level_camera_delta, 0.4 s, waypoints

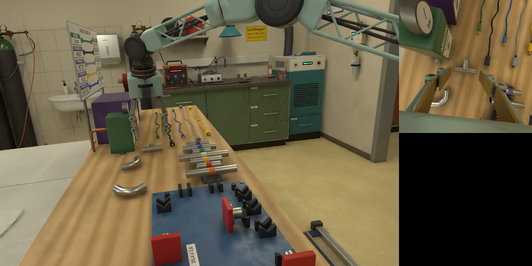R -218 301 1072, -5 97 23, 98 0 22, 92. Base. Camera 394, -2 29 96, 100 6 0

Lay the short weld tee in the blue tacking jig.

R496556513 B500500500
